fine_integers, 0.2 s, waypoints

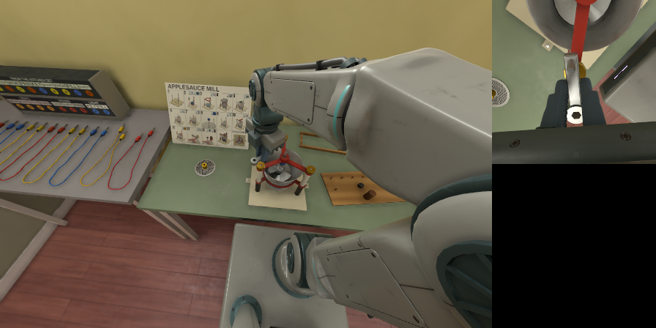R 324 148 248, 0 0 -100, -72 -69 0, 13. Base. Camera -4 159 651, 58 7 -81, 12 -99 0
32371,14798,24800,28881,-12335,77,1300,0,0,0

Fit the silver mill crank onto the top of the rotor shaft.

33562,11933,25729,27703,-14802,73,0,6,2,-4
